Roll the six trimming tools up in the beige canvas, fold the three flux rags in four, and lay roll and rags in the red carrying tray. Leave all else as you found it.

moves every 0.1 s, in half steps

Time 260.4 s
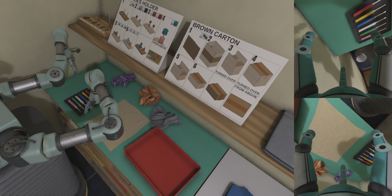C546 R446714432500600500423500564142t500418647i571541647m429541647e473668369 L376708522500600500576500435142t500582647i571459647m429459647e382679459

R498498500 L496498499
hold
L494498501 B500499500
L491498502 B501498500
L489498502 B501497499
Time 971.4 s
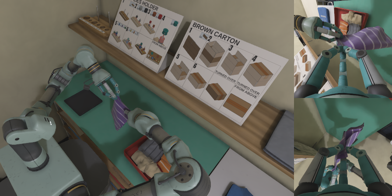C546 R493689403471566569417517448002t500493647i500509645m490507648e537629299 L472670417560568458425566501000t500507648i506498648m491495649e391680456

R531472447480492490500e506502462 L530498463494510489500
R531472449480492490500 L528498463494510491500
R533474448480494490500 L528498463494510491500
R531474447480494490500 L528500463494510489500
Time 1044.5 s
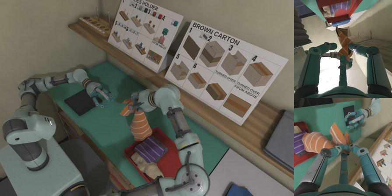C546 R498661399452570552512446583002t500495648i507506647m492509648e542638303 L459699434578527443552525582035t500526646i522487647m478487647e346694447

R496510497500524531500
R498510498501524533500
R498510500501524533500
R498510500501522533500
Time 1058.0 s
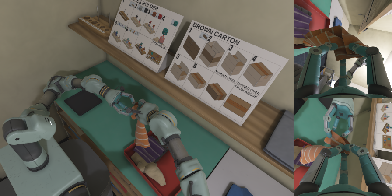C546 R504664394467554577566454560001t500495648i507506647m492509648e543638281 L494682407585529456549425545034t500526647i521488646m479488646e383691456

L505492505t500498499i498501499m502501499
L505490507t500490496i488507494m513508494
L507490508t500482492i477513488m523514488
L506490509t500477488i472516481m528517481
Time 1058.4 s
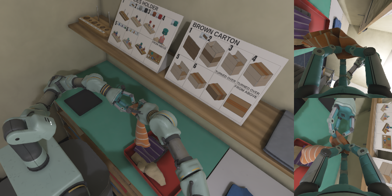C546 R504664394467554577566454560001t500495648i507506647m492509648e543638281 L495681408585529456549425545003t500512641i508497640m492497640e384691456

L508490510t500484492i481511488m519511487
L508488512t500491497i488505494m513506493
L510486512t500497500i494501499m508502498
L508488510t500500501i498499501m504500500
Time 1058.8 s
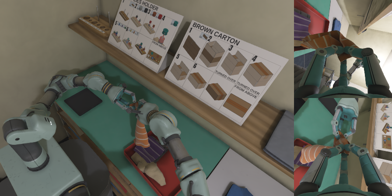C546 R504664394467554577566454560001t500495648i507506647m492509648e543638281 L497680410585530456549425545002t500511642i507498641m491497641e385690456

L507490508t500501501i500498502m502499501
Lt500502502i501497502m501498502
Lt500502502i502497502m499498502
Lt500502502i502497502
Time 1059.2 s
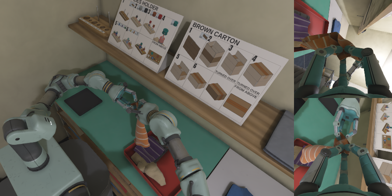C546 R504664394467554577566454560001t500495648i507506647m492509648e543638281 L498679411585529456549425545007t500513645i509495643m491495644e386690456

Li502498502m498499501
Lt500501501i502499502
Lm498499501
Lm499499501
hold
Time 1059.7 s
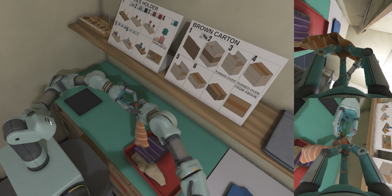C546 R504664394467554577566454560001t500495648i507506647m492509648e543638281 L498679411585529456549425545011t500514646i511493646m489494645e386690456

Li501499500
hold
hold
hold
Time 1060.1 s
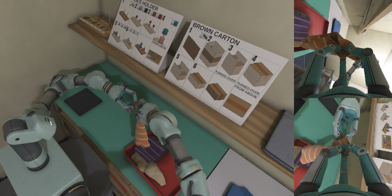C546 R504664394467554577566454560001t500495648i507506647m493509648e543638281 L498679411585529456549425545012t500514646i512493646m488493645e386690456

Lt500501501i501500501m499499501
L498498498t500503501i503499501m497498501
L497500495t500509501i508495501m491495501
L497502495t500504500i504498500m495498500
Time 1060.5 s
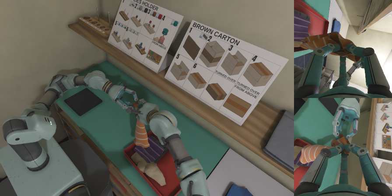C546 R504664394467554577566454560001t500495648i507506647m493509648e543638281 L498679411585529456549425545023t500520647i517490647m484490646e386690456

L495504495t500509500i509495500m491495500
L497504495t500503500i503498500m497498500
L497502495t500507500i506496500m494496500
hold
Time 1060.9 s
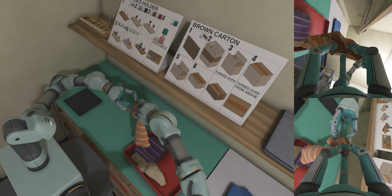C546 R504664394467554577566454560001t500495648i507506647m493509648e543638281 L497680411585529456549425545036t500527647i523487647m478487646e386690456

L496500497
hold
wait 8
L498500500
L495506503
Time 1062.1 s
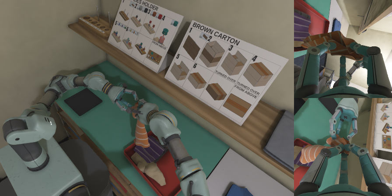C546 R504664394467554577566454560001t500495648i507506647m493509648e543638281 L497680411585529456549425545041t500529647i525485647m475485646e385691456

L494510507
L494510509
L498506510
L501500513
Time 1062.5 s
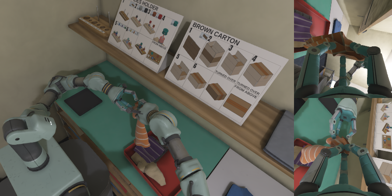C546 R504664394467554577566454560001t500495648i507506647m493509648e543638281 L497682412585529456549425545041t500529647i525485647m475485646e384692456

L505494513
L510488512
L512484511
L511484508
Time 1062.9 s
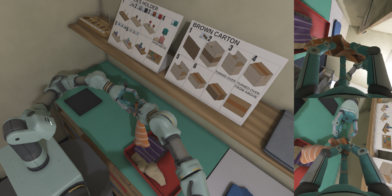C546 R504664394467554577566454560001t500495648i507506647m493509648e543638281 L498681415585529456549425545041t500529647i525485647m475485646e385691456

L509484506
L505486503
L504490501
hold
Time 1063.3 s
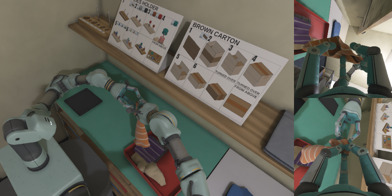C546 R504664394467554577566454560001t500495648i507506647m493509648e543638281 L499680416585529456549425545041t500529647i525485647m475485646e387690456

hold
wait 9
L498496500504502499500
L498494498511504494500
L500490498520508490500
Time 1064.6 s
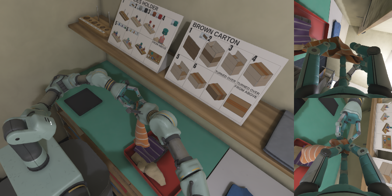C546 R504664394467554577566454560001t500495648i507506647m493509648e543638281 L500679416585530456549424543041t500529647i525485647m475485646e387690456

L501490496525510487500
L501488496530510486500
L501490496530510484500
L501490496532510484500
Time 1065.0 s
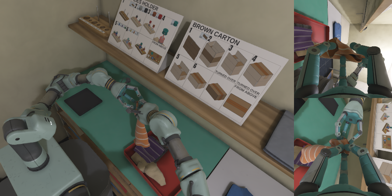C546 R504664394467554577566454560001t500495648i507506647m493509648e543638281 L500678416585530456545415528041t500529647i525485647m475485646e388689456

L501490494532512484500
L501488494532512484500
L501490494530512484500
L501490496527508487500
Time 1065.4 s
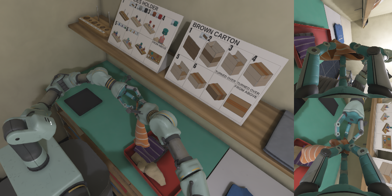C546 R504664394467554577566454560001t500495648i507506647m493509648e543638281 L501676415584530456538408510041t500529647i525485647m475485646e389688456

L501492496521506488500
L498494498514504493500
hold
hold
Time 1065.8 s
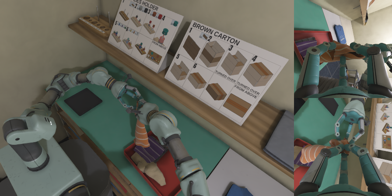C546 R504664394467554577566454560001t500495648i507506647m493509648e543638281 L501676415585530456533406500041t500529647i525485647m475485646e389688456

hold
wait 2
L501500496t500497500i498502500m502502500
L503500495t500494498i494504498m505503498
L506502493t500496500i497502500m502501500
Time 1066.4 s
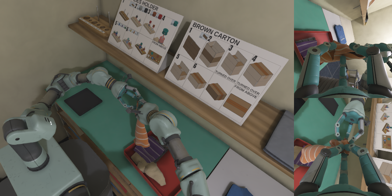C546 R504664394467554577566454560001t500495648i507506647m493509648e543638281 L501676415585530456533406500036t500526646i523487646m477487646e389688456

L508502493t500495500i496502500m503502501
L507502495
L507502495t500495500i496502500m503502500
L505502495t500495500i496502500m505503500
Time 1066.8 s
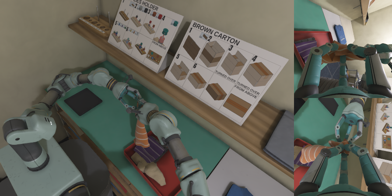C546 R504664394467554577566454560001t500495648i507506647m493509648e543638281 L502677414585530456533406500028t500521646i519489646m480489647e391688456

L505500495i496502500
L503500495t500499500i498501500
Lt500491496i489506495m511506494
Lt500484492i481511489m519511488
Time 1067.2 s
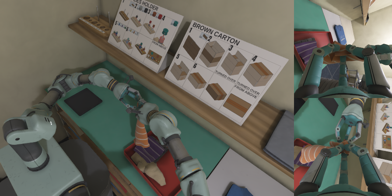C546 R504664394467554577566454560001t500495648i507506647m493509648e543638281 L503677414585530456533406500015t500515646i514492645m486492646e391689456

Lm516509490
Lt500494498i493504496m507504497
Lt500498500i496502499m504502499
Lt500500501i499500500m502500500
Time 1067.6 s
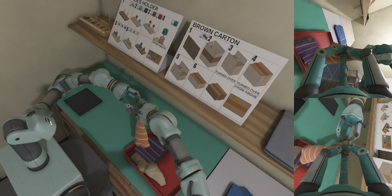C546 R504664394467554577566454560002t500495648i507506647m493509648e543638281 L503677414585530456533406500003t500509644i508496643m491496643e391689456

Li500499501m501500501
Lt500501501i501499501m500499501
Li502499502m499499502
Lt500501501i502499501m498499501
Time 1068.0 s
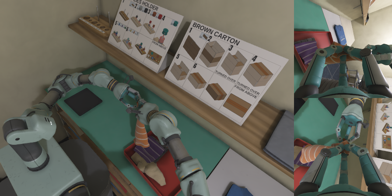C546 R504664394467554577566454560001t500495648i507506647m493509648e543638281 L503677414585530456533406500005t500511645i509495644m490495645e391689456

Li502499501
Li501499501m499499501
Li501499501m499499501
Lt500501501
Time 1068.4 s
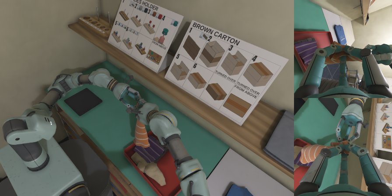C546 R504664394467554577566454560001t500495648i507506647m493509648e543638281 L503677414585530456533406500009t500511646i511494646m488493646e391689456

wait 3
L496496497
L493498496t500502500i502498501m498499501
L491498494t500507500i506496501m494497501
L489500492t500510500i508495501m492496501
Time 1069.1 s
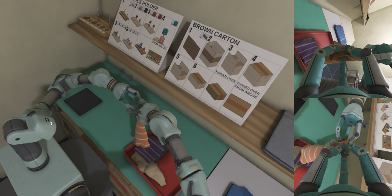C546 R504664394467554577566454560002t500495648i507506647m493509648e543638281 L503677413585530456533406500014t500515647i513492646m486492647e391689456

L488500489t500508500m494496500
L486500487i504498500
L487500485
L487500485
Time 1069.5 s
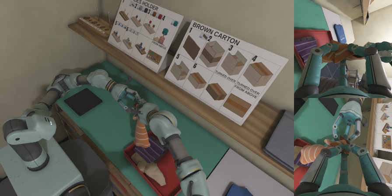C546 R504664394467554577566454560001t500495648i507506647m493509648e543638281 L501678412585530456533406500029t500523647i519489647m481489647e390689456

L489500485
L491500486
L492498488
hold
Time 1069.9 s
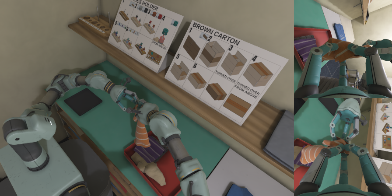C546 R504664394467554577566454560001t500495648i507506647m493509648e543638281 L500678410585530456533406500029t500523647i520489647m480488647e389689456

L497498495
hold
hold
hold
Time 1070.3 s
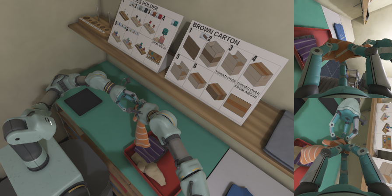C546 R504664394467554577566454560001t500495648i507506647m493509648e543638281 L499678409585530456533406500029t500523647i520489647m480488647e389689456

hold
hold
hold
hold
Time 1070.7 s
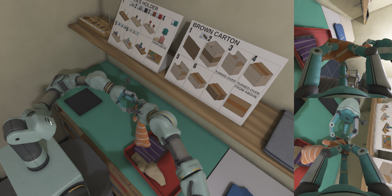C546 R504664394467554577566454560001t500495648i507506647m492509648e543638281 L499678409585530456533406500029t500523647i520489647m480488647e389689456

hold
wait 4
Lt500502500i501499500m499500500
hold
Lt500504500i503498500m496498500
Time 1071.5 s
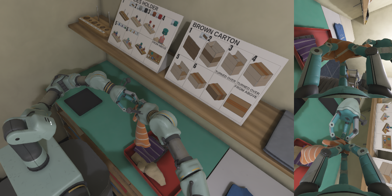C546 R504664394467554577566454560001t500495648i507506647m493509648e543638281 L499678409585530456533406500031t500524647i520488647m480488647e389689456

L496498497m497498500
hold
L496498499
Lt500503500i503499500m497499500
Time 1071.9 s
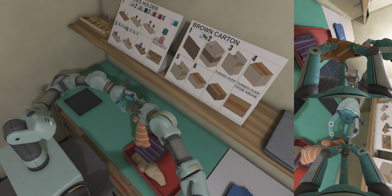C546 R504664394467554577566454560001t500495648i507506646m493509648e543638281 L499678409585530456533406500037t500527647i523487647m477486647e389689456

L496498499
Lt500503500i504498500m497498500
L494498499t500503500i503498500m497498500
L492498498t500504500i504498500m497498500
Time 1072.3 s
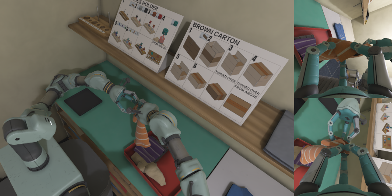C546 R504664394467554577566454560001t500495648i507506647m493509648e543638281 L499678410585530456533406500046t500531647i527485647m473485647e388689456

L492498498t500504500i504498500m496498500
L492498498t500503500i503498500m497498500
L492496498t500504500i504498500m496498500
L490496500i503498500m497498500
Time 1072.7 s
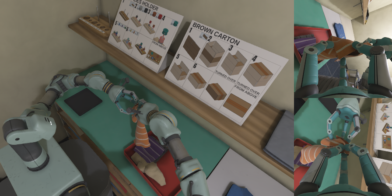C546 R504664394467554577566454560001t500495648i507506647m493509648e543638281 L498678410585530456533406500056t500536647i531482647m469482647e387689456

L490498500t500505500i504497500m496497500
L488498500i503498500m497498500
R498498500498500498500 L486498499t500505500i504497500m495497500
R498496500495500497500 L484496499i503498500
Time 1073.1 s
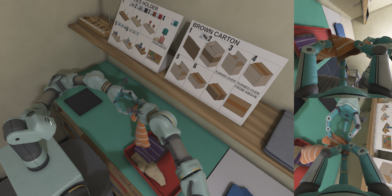C546 R504664394468555577566454560001t500495648i507506646m493509648e543638281 L496678410585530456533406500066t500541647i535479647m465479647e385689456

R496496499493500496500 L480498500t500505500i505497500m495497500
R496494499489500496500 L478498499
R496496499487500495500 L475498501t500505500i505498500m496498500
R498494500485500493500 L477496501i503498500
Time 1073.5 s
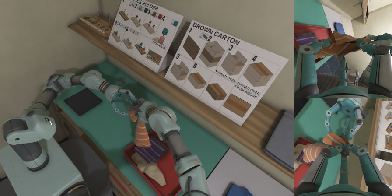C546 R504664394469560574565456563001t500495648i507506647m493509648e542635283 L493678410585530456533406500076t500547647i540477647m460477647e382689456

R498496500485500493500 L479498504t500504500i504498500m496498500
R498496500485500493500 L483498505
R498496500485500493500 L485500505
R498496500483500492500 L487500503498500498500
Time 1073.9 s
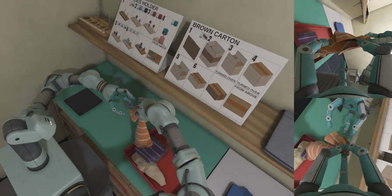C546 R504664395471567568563459567001t500495648i507506647m493509648e540631286 L490678411585530456533406500083t500549647i543475647m457475647e379689456

R498496500483500492500 L489502506497500495500
R498496500481500492500 L489504506497500493500
R498496500481500492500 L489506506496500491500
R498494502479500492500 L491508504496500491500
